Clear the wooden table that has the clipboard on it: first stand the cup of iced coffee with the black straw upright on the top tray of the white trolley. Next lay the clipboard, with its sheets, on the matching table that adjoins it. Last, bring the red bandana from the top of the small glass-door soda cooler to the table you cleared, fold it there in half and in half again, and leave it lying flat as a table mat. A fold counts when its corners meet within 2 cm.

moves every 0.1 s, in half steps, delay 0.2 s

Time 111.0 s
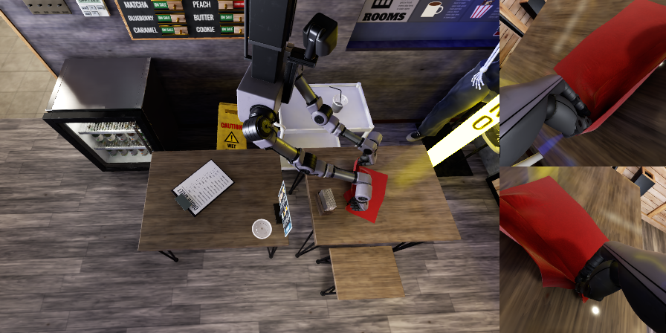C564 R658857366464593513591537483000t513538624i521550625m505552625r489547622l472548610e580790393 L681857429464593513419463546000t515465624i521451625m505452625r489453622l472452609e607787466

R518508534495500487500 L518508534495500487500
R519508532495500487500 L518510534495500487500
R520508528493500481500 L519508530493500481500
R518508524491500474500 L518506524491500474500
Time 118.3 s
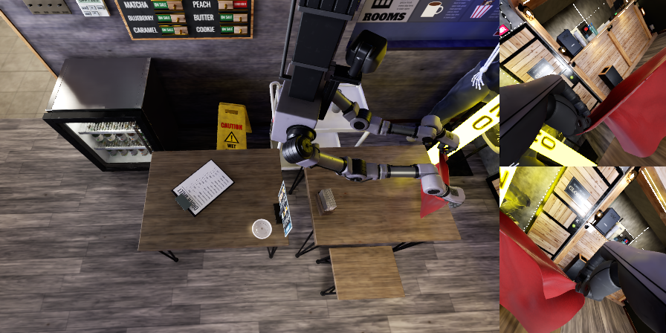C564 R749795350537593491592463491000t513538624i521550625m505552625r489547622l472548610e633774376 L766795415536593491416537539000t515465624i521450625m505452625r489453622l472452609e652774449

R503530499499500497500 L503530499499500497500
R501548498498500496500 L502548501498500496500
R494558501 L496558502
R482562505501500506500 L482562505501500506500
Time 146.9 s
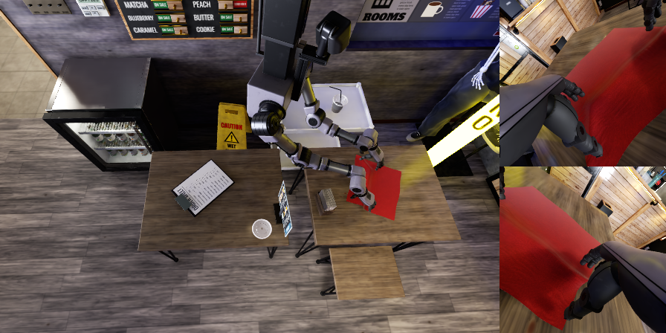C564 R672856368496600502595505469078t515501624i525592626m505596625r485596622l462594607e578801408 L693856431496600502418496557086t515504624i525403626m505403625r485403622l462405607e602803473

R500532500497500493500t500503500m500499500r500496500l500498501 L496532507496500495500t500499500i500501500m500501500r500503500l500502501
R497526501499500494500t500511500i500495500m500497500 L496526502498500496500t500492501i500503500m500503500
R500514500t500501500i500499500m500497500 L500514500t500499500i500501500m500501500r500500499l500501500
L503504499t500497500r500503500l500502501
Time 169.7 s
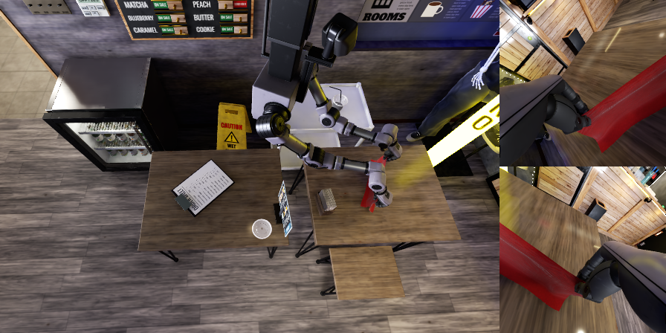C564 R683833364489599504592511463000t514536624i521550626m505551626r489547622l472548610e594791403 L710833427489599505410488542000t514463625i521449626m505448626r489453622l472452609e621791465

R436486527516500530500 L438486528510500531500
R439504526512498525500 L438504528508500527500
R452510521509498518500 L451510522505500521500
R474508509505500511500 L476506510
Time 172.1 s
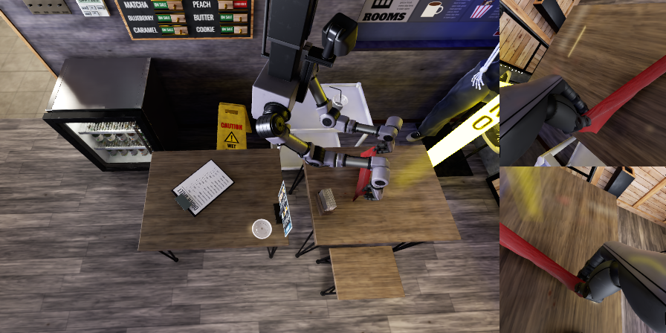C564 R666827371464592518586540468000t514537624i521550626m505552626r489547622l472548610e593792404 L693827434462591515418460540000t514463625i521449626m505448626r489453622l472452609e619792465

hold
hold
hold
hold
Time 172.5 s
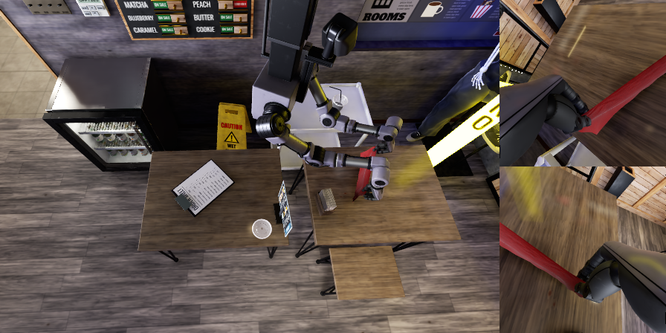C564 R666828371464592518586540468000t514537624i521550626m505552626r489547622l472548610e593792404 L693827434462591515418459540000t514463625i521449626m505448626r489453622l472452609e619792465

hold
hold
hold
hold
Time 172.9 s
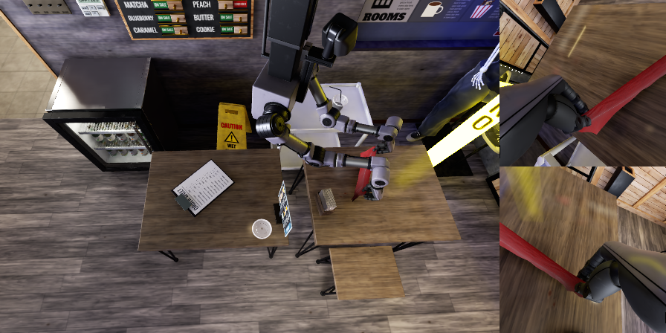C564 R666827371464592518586540468000t514537624i521550626m505552626r489547622l472548610e593792404 L693827434462591515418460540000t514463625i521449626m505448626r489453622l472452609e619792465

hold
hold
hold
hold
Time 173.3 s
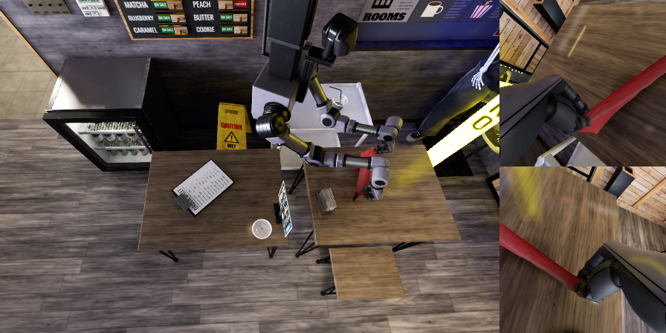C564 R666828371464592518586540468000t514537624i521550626m505552626r489547622l472548610e593792404 L693827434462591515418460540000t514463625i521449626m505448626r489453622l472452609e619792465

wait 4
R500512500 L503514499
R501524498 L504526498498498499500
R508538496498500499500 L507540497
R514544493498500496500 L513544495498500496500
R527542489499500494500 L528542490497500493500
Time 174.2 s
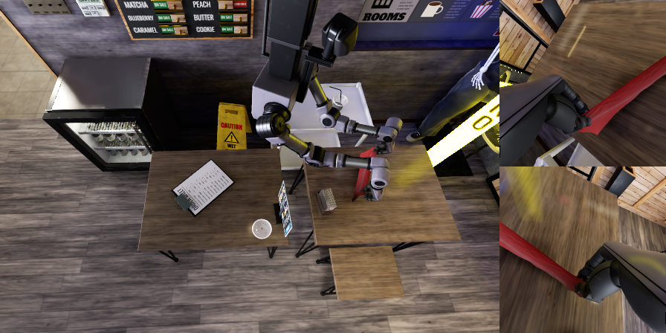C564 R666831371464591517586540468000t514537624i521550626m505552626r489547622l472548610e592792403 L694831433463592514417460540000t514463625i521449626m505448626r489453622l472452609e619792466

R534538485497500493500 L537536484497500493500
R541536482496500492500 L541536482498500492500
R542542480494500491500 L541542482497500491500
R538544483494500491500 L537546484498500489500
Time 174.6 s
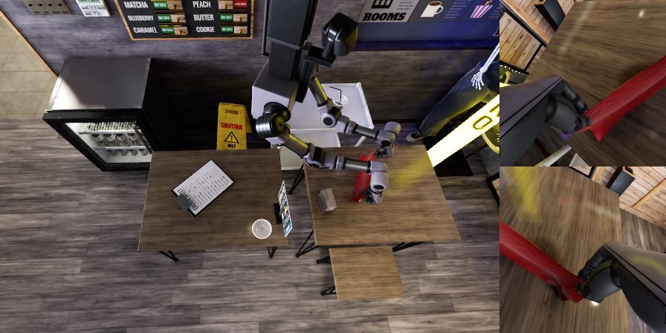C564 R672839368467593516587537467000t514537624i521550626m505552626r489547622l472548610e595790400 L700839431465593513416463540000t514463625i521449626m505448626r489453622l472452609e623790466

R534548485492500490500 L536548486498500489500
R531546487493500488500 L532546488496500488500
R527544489493500488500 L527542489495500487500
R521534490495502489500 L520534492496500488500
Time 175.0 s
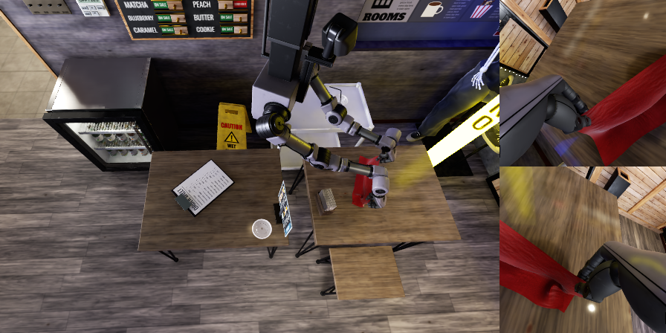C564 R680849365472595512589531466000t514537624i521550626m505552626r489547622l472548610e598785397 L707849428472595512414469541000t514463625i521449626m505448626r489453622l472452609e628784466

R516526491497502491500 L514526493497500491500
R509514494497500493500 L509514497
hold
hold
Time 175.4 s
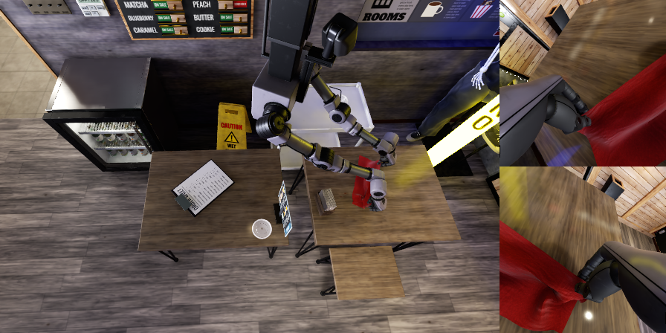C564 R684856363478597509590524465000t514537624i521550626m505552626r489547622l472548610e600782396 L711856426478597509412476542000t514463625i521449626m505448626r489453622l472452609e631782466

hold
B501500500
B510500500
B525500500
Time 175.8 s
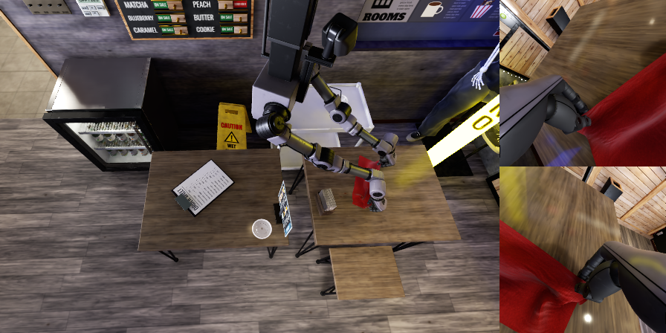C564 R684856363479597509591523465000t514537624i521550626m505552626r489547622l472548610e600782396 L711856426479597509412477542000t514463625i521449626m505448626r489453622l472452609e631782466

B539500500
B546500500
B541500500
L497502501500500500500 B526500500
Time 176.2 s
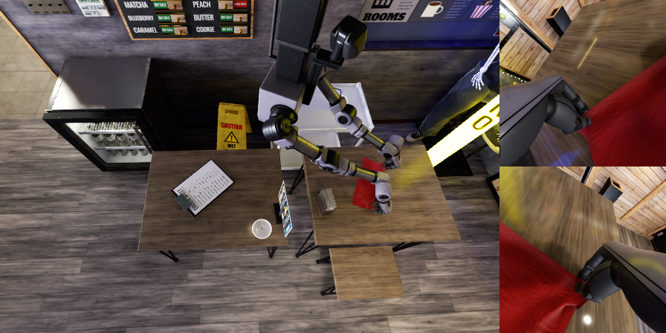C564 R697856357479597509591523465000t514537624i521550626m505552626r489547622l472548610e612782390 L724856420479597509412477542000t514463625i521449626m505448626r489453622l472452609e643782460

hold
hold
hold
hold
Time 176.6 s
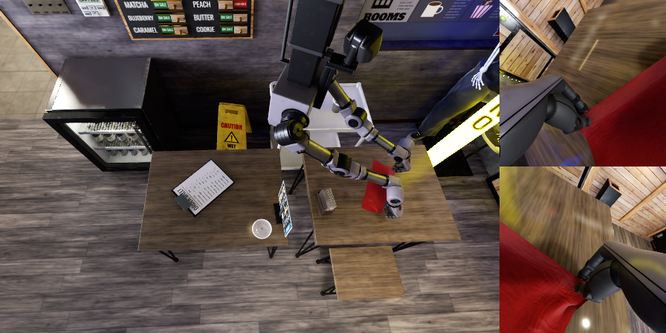C564 R703856355479597509591523465000t514537624i521550626m505552626r489547622l472548610e619782388 L730856418479597509412477542000t514463625i521449626m505448626r489453622l472452609e649782457

hold
hold
hold
hold
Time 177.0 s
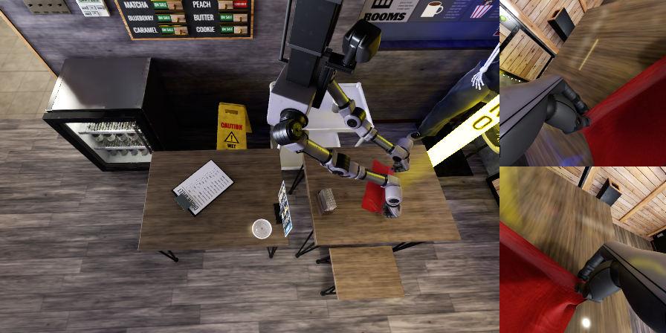C564 R702856355479597509591523465000t514537624i521550626m505552626r489547622l472548610e618782388 L730856418479597509412477542000t514463625i521449626m505448626r489453622l472452609e649782458

hold
R507510497499500494500 L506510499498500496500
R511520495497500491500 L509518497497500491500
R511524495496500488500 L509524497496500488500
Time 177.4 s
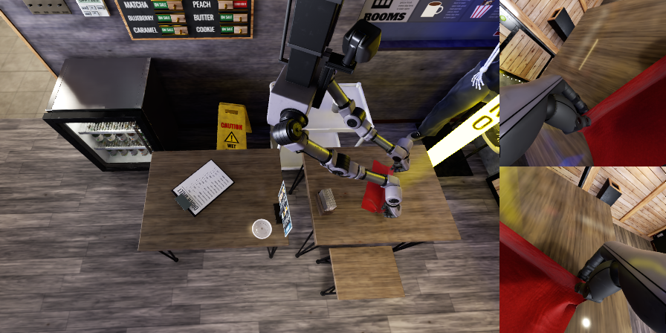C564 R703856355480598508591522465000t514537624i521550626m505552626r489547622l472548610e618782388 L730857418480598509412478542000t514463625i521449626m505448626r489453622l472452609e649782458

R509522497495500489500 L508522496495500489500
R504516498497500493500 L504516498496500492500
hold
hold
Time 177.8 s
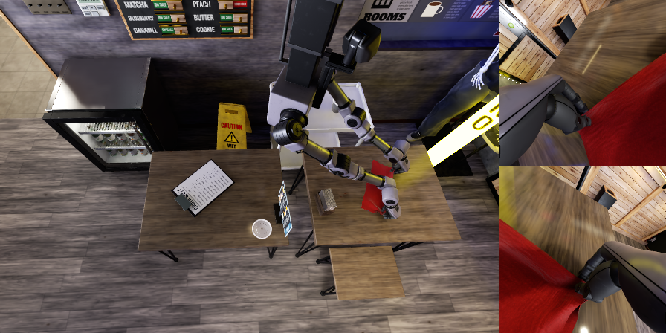C564 R705861354486599506592515464000t514537624i521550626m505551626r489547622l472548610e619782387 L732861417487599506411486542000t514463625i521449626m505448626r489453622l472452609e649782458

hold
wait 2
R499500502
hold
hold
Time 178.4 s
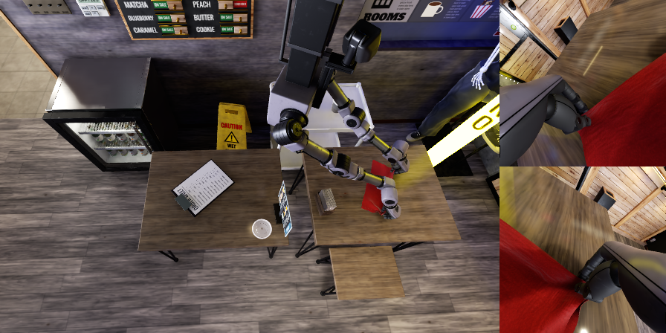C564 R705861354487599506592514464000t514537624i521550626m505551626r489547622l472548610e618782387 L732861417487599505410486542000t514463625i521449626m505448626r489453622l472452609e648783458

hold
Rt503524490i499486494m500493496r500502500l500502500 Lt504473488i499515494m500506496r500498500l499497500
Rt502509496i500500499m500504499r499512501l499507501 Lt502489495i500501499m500496499r499488501l497487502
Rt501491500i501516501m500517500r498521500l496520501 Lt501508499i501485501m500483500r498479500l496480501
Rt501484501i502520500m500515500r498521500l496521500 Lt501515500i502479500m500486500r498479500l496482500
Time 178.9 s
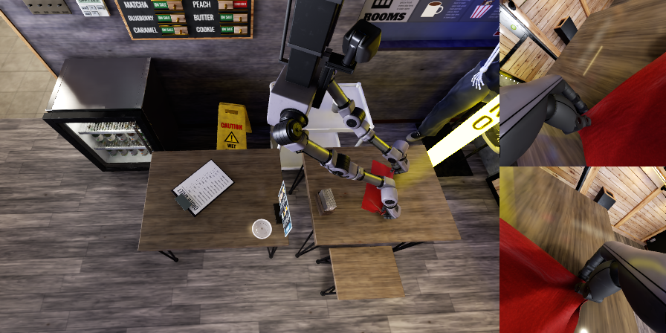C564 R705861354487599506592514464000t514537624i521551626m505552626r489548622l471549610e618782387 L732861417487599505410486542000t514463625i521449626m505448625r489451622l471450610e648782458

Rt500482502i502520500m500516500r499513499l497514499 Lt500519501i502479498m500485500r499487499l498489499
Rt500491501i501510499m500508500r499506499 Lt500511501i501489499r499494499l499495499
Ri500503499m500504500l499503499 Lt500503500i500497500m500496500l499496499
hold
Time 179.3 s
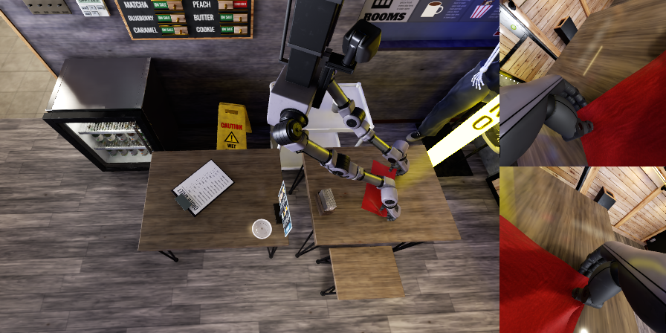C564 R705861354487599506592514464034t515522625i523572626m505571625r487571622l467570610e618782387 L732861417487599505410486542034t515478624i523428625m505430625r487429622l467430610e648782458

hold
Rl500501500
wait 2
R504496498497500493500t500497500i500503501m500503500r500504500l499503500 L506496499498502496500t500503500i500498500m500497500r500497500l500498500
R508490496495500489500t500493500i501506501m500506500r499507500l499506500 L509490497497502491500t500506500i501494500m500494500r499493500l499494500
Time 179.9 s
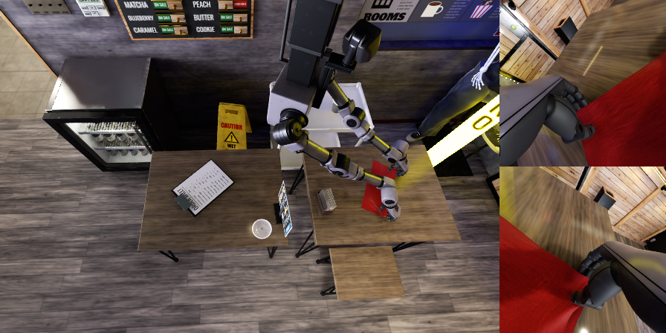C564 R705861354487599506592514464036t515521625i523572625m505573625r487572621l466573609e618782387 L732861417487599505410486542036t515479624i523427626m505428625r487428621l466427609e648782458

R511480495493500486500t500490500i501509500m500509500r499509500l498509500 L512480496495502487500t500509500i501491500m500491500r499491500l499493500
R513466495492498483500t500490500i501510500m500510500r499510500 L512468496494502484500t500510500i501490500m500490500r499490500l498493500
R508452496495496487500l499504500 L507454500495504487500
R496444499497494493500l500502500 L497444505496508495500l499497500
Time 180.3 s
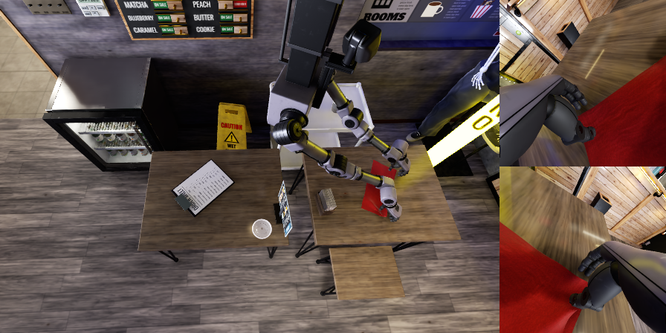C564 R707858353495600502593506464052t515513625i523580626m505580625r486580621l465581609e614788390 L734858416494600503410494544051t515486624i523420626m505420625r486420621l465420609e645787459

R478436504503490502500l500502500 L482436512498512503500l499497500
R463436509509486508500l500502500 L469434520500514510500
R454434510509484511500 L460434524502514516500t500501500
R453436509511486512500 L459436525502514516500
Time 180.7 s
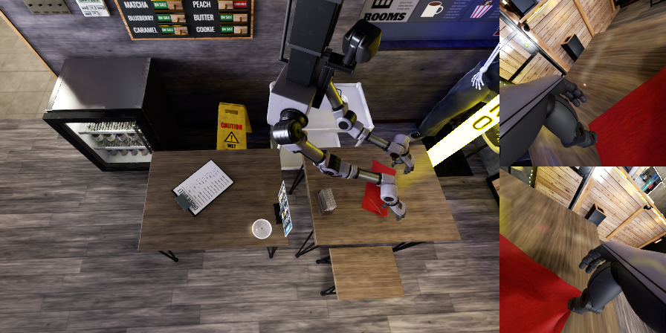C564 R705846353498600502595502469062t515509625i524585626m505585625r486586621l464584609e609794393 L733846418497600500413497549061t515491624i524415626m505415625r486415621l464415609e639794461

R458446508509488511500 L465446523503512514500
R469458506507490507500 L475458519502510511500
R483478503504494505500 L486478510
L494492506499502504500
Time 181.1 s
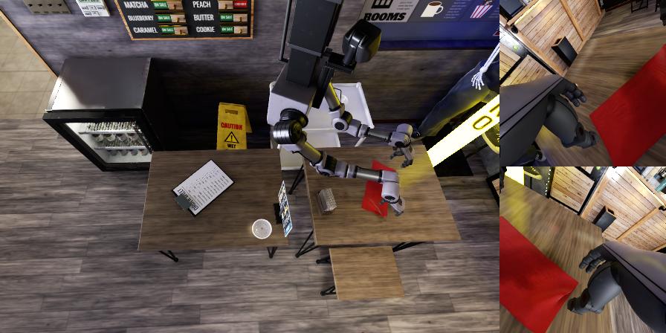C564 R696834356491599507597511479062t515508625i524585626m505585625r486586621l464585609e606797393 L725834422488599502419489557062t515492624i524415626m505415625r486415621l464415609e637796463

hold
hold
R498512503500504500500t500497500i500503500m500503500r500503500l499503500 L498512499501500498500t500502500i500498500m500498500r500498500l500498500
R497526508498508499500t500494500i501506500m500506500r499506500 L497526498502500497500t500505500i501494500m500494500r500494500
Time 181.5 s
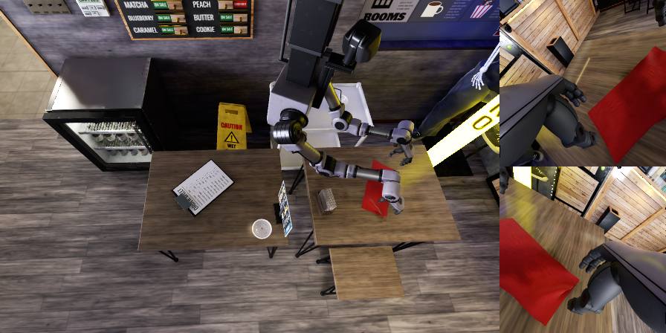C564 R694832356489599508597512481062t515508625i524585626m505585625r486586621l464585609e606796392 L723832423485599502420487558062t515492624i524415626m505415625r486415621l464415609e637796463

R495542514496512499500t500491500i501509500m500509500r499509500l499505499 L492542497501498496500t500509500i501491500m500491500r499491500l499496499
R496550517494516498500t500489500i501510500m500510500r499510500l498508497 L489548498502498494500t500510500i501490500m500490500r499490500l498493498
R498554518494518498500t500490500i501509500m500510500r499509500l498509496 L488554497502498494500t500511500i501490500m500490500r499491500l498491497
R498554518495518497500 L488556497503498492500m500493500r499493500l498492497
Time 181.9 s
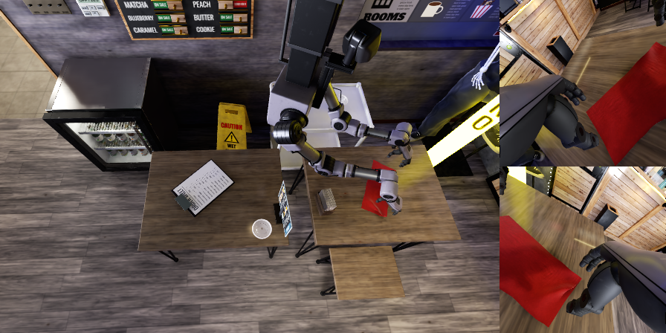C564 R694838357490599507596511474077t515501625i525593626m505593625r485594621l463591608e604799396 L723838423488599503419488558076t515499625i525407626m505407625r485407621l463411609e634798463

R498554518493518496500r500503500 L491554496501498491500
R499554516493516496500t500499500 L491554496500498493500
R498548511495510497500 L493546500497500493500
R499540504496504495500 L496540499497500493500
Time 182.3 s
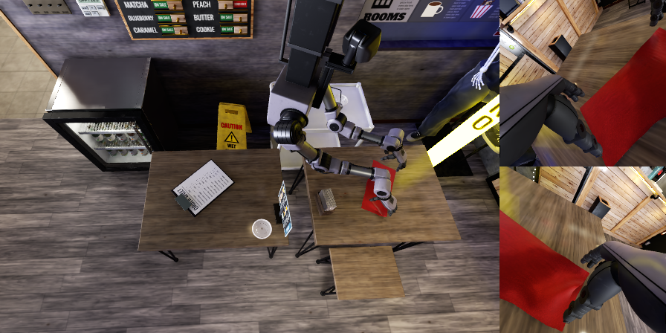C564 R693849361493600504592508462093t515493625i525601626m505601625r484601621l461598605e601801402 L721849422493600504418492557094t515508624i525399626m505399626r484399621l461402605e630801464

R499536502496500492500l500499501 L498534499496500492500
R497534501496500492500 L498534499496500492500
R497530501497500493500l500501500 L499530502
R499522502l500501500 L501520503498500496500
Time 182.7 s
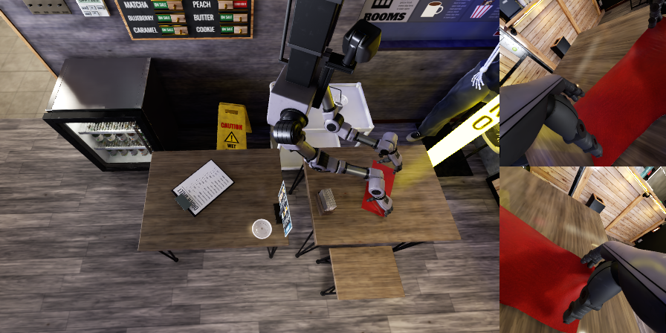C564 R693857362497600501591503459094t515492624i525601626m505601625r484601621l461598605e599803403 L720857422498600502418497557094t515508624i525399626m505399625r484399621l461401605e627803465

R500512500499500497500 L502512501
hold
hold
hold
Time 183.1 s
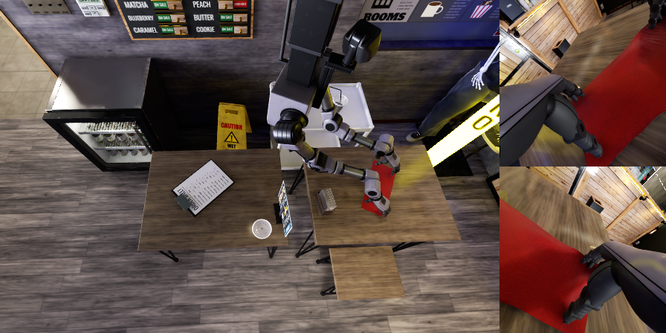C564 R693861362500600500591500459094t515492624i525601626m505601625r484601621l461599605e598804403 L720861422500600500418500557094t515508624i525399626m505399625r484399621l461401605e627804466

hold
R500502500 L500502500
R500504500 L498504499
R500506500 L500506500
R501506498 L500508500
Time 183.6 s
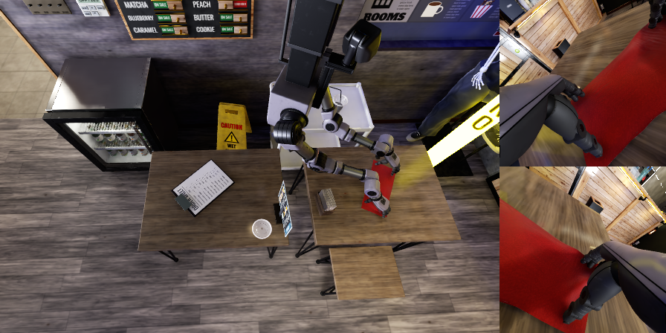C564 R693862362500600500591500459094t515492624i525601626m505601625r484601621l461599605e598804403 L720861422500600500418500557094t515508624i525399626m505399625r484399621l461401605e627804466

R500508500 L500508500
R500508500
L497508501
R497508501 Lm500498500
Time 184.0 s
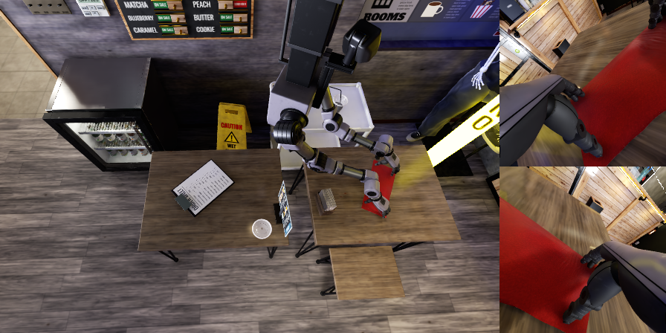C564 R694862362500600500591500459094t515492624i525601626m505600625r484601621l461599605e598804403 L720862422501600500418500557094t515508624i525399626m505400625r484399621l461401605e627804466

Rm500502500
Rt500502500
Rm500503500 Lt500499500
Li500500499
Lm500498500
